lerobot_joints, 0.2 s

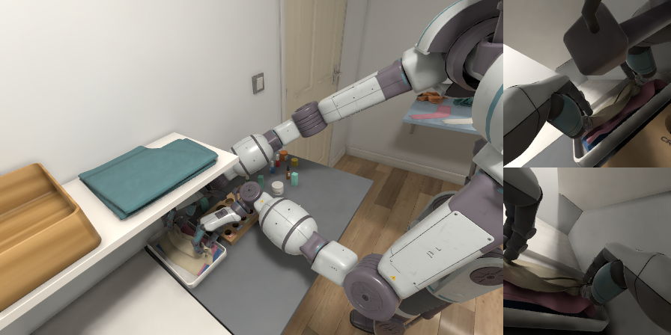R joints 65 14 -81 47 -32 12 94, 884 92 59, 34 39 -86, 57 64 51, 10, tips 22 45 152, 28 74 154, 6 77 154. L joints 28 6 -35 84 -50 -87 82, 726 157 61, 32 39 -86, -55 -66 -51, 8, tips 21 -46 151, 30 -71 155, 6 -77 154. Torso joints 562. Base. Camera 355 606 755, 28 -78 -57, -96 -27 -9
{"right_j1.pos": 65.4, "right_j2.pos": 13.9, "right_j3.pos": -81.3, "right_j4.pos": 47.4, "right_j5.pos": -32.5, "right_j6.pos": 11.9, "right_j7.pos": 93.6, "right_grip.pos": 8, "right_thumb_x.pos": 22.0, "right_thumb_y.pos": 45.5, "right_thumb_z.pos": 151.6, "right_index_x.pos": 28.1, "right_index_y.pos": 74.5, "right_index_z.pos": 153.6, "right_middle_x.pos": 6.0, "right_middle_y.pos": 76.9, "right_middle_z.pos": 153.8, "left_j1.pos": 28.5, "left_j2.pos": 6.5, "left_j3.pos": -35.1, "left_j4.pos": 83.5, "left_j5.pos": -50.5, "left_j6.pos": -87.3, "left_j7.pos": 81.6, "left_grip.pos": 6, "left_thumb_x.pos": 20.8, "left_thumb_y.pos": -45.9, "left_thumb_z.pos": 151.3, "left_index_x.pos": 30.0, "left_index_y.pos": -71.0, "left_index_z.pos": 154.6, "left_middle_x.pos": 6.1, "left_middle_y.pos": -76.9, "left_middle_z.pos": 153.6, "t1.pos": 562.4, "forward.pos": 0.0, "left.pos": 0.0, "turn_left.pos": 0.0}

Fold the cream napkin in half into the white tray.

{"right_j1.pos": 65.7, "right_j2.pos": 14.4, "right_j3.pos": -81.7, "right_j4.pos": 48.1, "right_j5.pos": -32.4, "right_j6.pos": 11.7, "right_j7.pos": 94.0, "right_grip.pos": 36, "right_thumb_x.pos": 21.2, "right_thumb_y.pos": 26.8, "right_thumb_z.pos": 153.3, "right_index_x.pos": 30.2, "right_index_y.pos": 88.5, "right_index_z.pos": 154.3, "right_middle_x.pos": 6.0, "right_middle_y.pos": 88.7, "right_middle_z.pos": 154.8, "left_j1.pos": 28.5, "left_j2.pos": 6.3, "left_j3.pos": -35.1, "left_j4.pos": 83.8, "left_j5.pos": -50.6, "left_j6.pos": -87.7, "left_j7.pos": 81.3, "left_grip.pos": 36, "left_thumb_x.pos": 21.5, "left_thumb_y.pos": -26.7, "left_thumb_z.pos": 152.8, "left_index_x.pos": 29.3, "left_index_y.pos": -88.4, "left_index_z.pos": 154.8, "left_middle_x.pos": 6.0, "left_middle_y.pos": -88.5, "left_middle_z.pos": 153.9, "t1.pos": 562.4, "forward.pos": 0.0, "left.pos": 0.0, "turn_left.pos": 0.0}
